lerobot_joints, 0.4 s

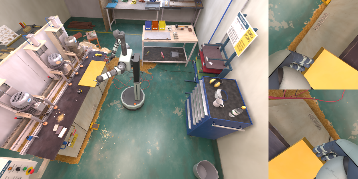R joints 100 57 33 119 2 47 120, 507 -290 927, 99 -1 -12, -12 2 -99, 81, tips 12 -10 103, 18 89 104, 4 89 106, -10 90 102. L joints 97 45 39 116 12 49 130, 528 229 923, 99 -6 -14, 14 -2 99, 81, tips 13 11 103, 18 -87 105, 3 -89 105, -11 -90 102. Torso joints 823. Base. Camera -302 1253 2351, 11 -56 -82, -99 -14 -4
{"right_j1.pos": 99.8, "right_j2.pos": 57.4, "right_j3.pos": 33.1, "right_j4.pos": 118.8, "right_j5.pos": 2.0, "right_j6.pos": 47.4, "right_j7.pos": 119.7, "right_grip.pos": 100, "right_thumb_x.pos": 12.3, "right_thumb_y.pos": -10.4, "right_thumb_z.pos": 103.2, "right_index_x.pos": 17.9, "right_index_y.pos": 88.8, "right_index_z.pos": 104.4, "right_middle_x.pos": 3.6, "right_middle_y.pos": 89.2, "right_middle_z.pos": 105.6, "right_ring_x.pos": -10.2, "right_ring_y.pos": 90.4, "right_ring_z.pos": 102.2, "left_j1.pos": 97.4, "left_j2.pos": 45.2, "left_j3.pos": 38.6, "left_j4.pos": 115.6, "left_j5.pos": 11.7, "left_j6.pos": 49.2, "left_j7.pos": 130.1, "left_grip.pos": 100, "left_thumb_x.pos": 12.7, "left_thumb_y.pos": 10.8, "left_thumb_z.pos": 103.1, "left_index_x.pos": 17.8, "left_index_y.pos": -87.2, "left_index_z.pos": 104.9, "left_middle_x.pos": 3.5, "left_middle_y.pos": -89.1, "left_middle_z.pos": 105.2, "left_ring_x.pos": -10.8, "left_ring_y.pos": -90.0, "left_ring_z.pos": 102.0, "t1.pos": 823.4, "forward.pos": 0.0, "left.pos": 0.0, "turn_left.pos": 0.0}

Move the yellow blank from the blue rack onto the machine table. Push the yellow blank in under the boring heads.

{"right_j1.pos": 99.9, "right_j2.pos": 49.9, "right_j3.pos": 38.6, "right_j4.pos": 109.8, "right_j5.pos": 21.9, "right_j6.pos": 35.8, "right_j7.pos": 137.0, "right_grip.pos": 100, "right_thumb_x.pos": 12.5, "right_thumb_y.pos": -9.7, "right_thumb_z.pos": 103.7, "right_index_x.pos": 17.8, "right_index_y.pos": 88.5, "right_index_z.pos": 104.7, "right_middle_x.pos": 3.7, "right_middle_y.pos": 89.3, "right_middle_z.pos": 105.6, "right_ring_x.pos": -10.1, "right_ring_y.pos": 90.4, "right_ring_z.pos": 102.3, "left_j1.pos": 96.7, "left_j2.pos": 39.6, "left_j3.pos": 44.6, "left_j4.pos": 105.9, "left_j5.pos": 28.8, "left_j6.pos": 35.5, "left_j7.pos": 142.5, "left_grip.pos": 100, "left_thumb_x.pos": 12.7, "left_thumb_y.pos": 10.8, "left_thumb_z.pos": 103.2, "left_index_x.pos": 17.8, "left_index_y.pos": -88.9, "left_index_z.pos": 104.2, "left_middle_x.pos": 3.5, "left_middle_y.pos": -89.3, "left_middle_z.pos": 105.2, "left_ring_x.pos": -10.8, "left_ring_y.pos": -90.0, "left_ring_z.pos": 102.0, "t1.pos": 823.4, "forward.pos": -0.2, "left.pos": 0.2, "turn_left.pos": 0.0}
